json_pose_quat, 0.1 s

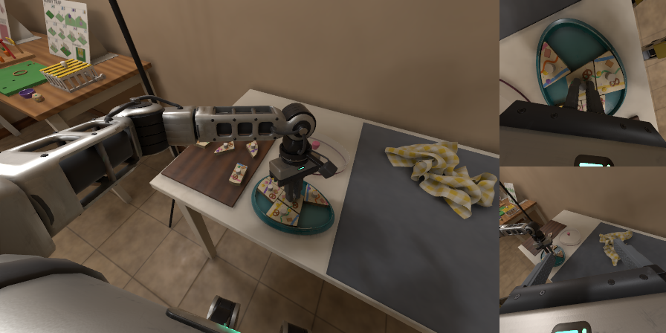R 325 -406 385, 75 49 -44, 54 -84 0, 110. L 412 -7 38, -17 -16 -97, -68 73 0, 14. Base. Head 17 49. Camera 114 23 476, 62 19 -76, 29 -96 0
{"right": {"position": [0.325, -0.406, 0.385], "rotation": [0.149, -0.815, -0.240, -0.507], "gripper": 0.110}, "left": {"position": [0.412, -0.007, 0.038], "rotation": [0.108, 0.362, -0.925, 0.042], "gripper": 0.014}, "base": [0.000, 0.000, 0.000], "head": [0.294, 0.860]}

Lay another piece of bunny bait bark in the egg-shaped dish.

{"left": {"position": [0.412, -0.007, 0.037], "gripper": 0.009}, "head": [0.293, 0.860]}
